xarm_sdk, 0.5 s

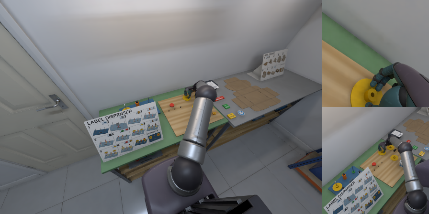R 654 -417 36, 0 1 -100, 100 -4 0, 31, tips 15 24 124, 24 70 125, 6 69 125, -10 41 66, -21 39 59. Base. Camera 16 122 763, 62 -25 -75, -37 -93 0
arm.set_servo_cartesian([654.3, -417.1, 35.7, -179.9, -0.3, 87.8])
arm.set_gripper_position(271)
arm.move_thumb(15.2, 24.1, 124.1)
arm.move_index(23.7, 70.4, 125.4)
arm.move_middle(6.1, 69.2, 125.1)
arm.move_ring(-9.5, 40.5, 65.7)
arm.move_little(-21.0, 38.9, 59.3)
base.move(0.0, 0.0, 0.0)

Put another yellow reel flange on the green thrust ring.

arm.set_servo_cartesian([654.2, -417.1, 30.4, -179.9, -0.2, 87.8])
arm.set_gripper_position(147)
arm.move_thumb(15.2, 34.1, 123.7)
arm.move_index(24.0, 64.2, 125.4)
arm.move_middle(6.1, 60.0, 124.8)
arm.move_ring(-9.6, 40.6, 65.7)
arm.move_little(-21.1, 38.9, 60.3)
